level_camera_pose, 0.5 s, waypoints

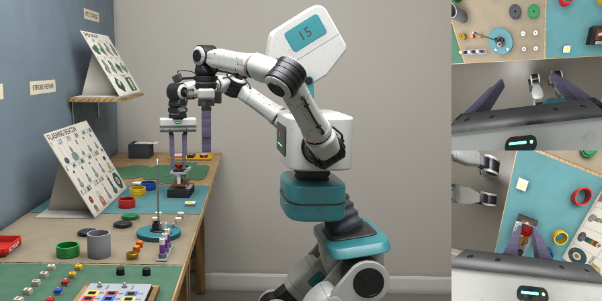R -170 353 1941, 0 100 0, -99 0 -11, 28. L -58 233 1604, 0 100 0, -5 0 100, 128. Base. Camera 476, 0 15 99, 100 0 0
R458588735500600500401500489028 L486558651500600500495500600128 B500500500

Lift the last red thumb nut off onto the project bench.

R457588735500600501472501404001
